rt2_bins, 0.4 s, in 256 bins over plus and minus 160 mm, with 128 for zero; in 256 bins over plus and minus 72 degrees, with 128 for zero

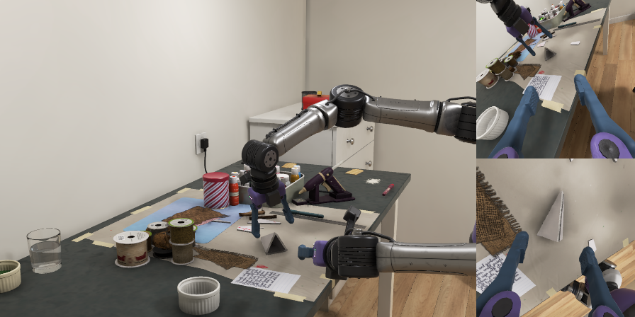R 563 -382 83, -24 -21 -95, -97 -5 25, 85. L 569 -93 116, -14 -92 -37, -97 21 -16, 60. Camera 1039 824 550, -30 -93 -22, -95 31 -2

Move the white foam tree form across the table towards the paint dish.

0 128 128 128 128 128 128 38 128 128 121 127 129 129 101
